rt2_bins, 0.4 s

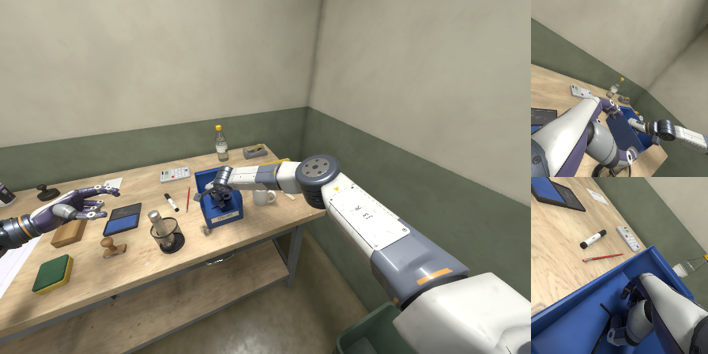R 721 50 26, 9 -3 -100, 86 50 6, 19, tips 17 22 106, 17 70 108, 6 43 74, -10 40 66, -22 39 60. L 583 320 224, -1 -98 -21, -100 3 -8, 65, tips 15 -7 124, 23 -87 126, 6 -87 125, -10 -40 66, -22 -39 60. Camera 134 -21 580, 77 -20 -60, -25 -97 0

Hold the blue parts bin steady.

0 122 129 120 134 133 128 225 129 128 128 129 129 128 128 128 128 128 128 128 129 128 127 128 128 128 128 128 128 81 128 128 128 128 128 128 128 128 128 128 128 128 128 128 128
